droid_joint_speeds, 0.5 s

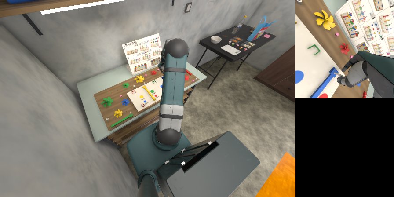R joints 34 42 87 30 -44, 555 -353 96, -33 -28 -90, 94 3 -35, 10, tips 15 29 125, 15 65 125, 6 44 74. Torso joints 613. Base. Camera 1 138 752, 48 -27 -84, -49 -87 0

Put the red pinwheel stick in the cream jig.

[-0.02, -0.29, 0.21, 0.16, 0.06, 0.89, 0.000, 0.000, 0.000, 0.000, 0.000, 0.000, 0.000, 0.000, 0.000, 0.000, 0.000, 0.000, 0.000]
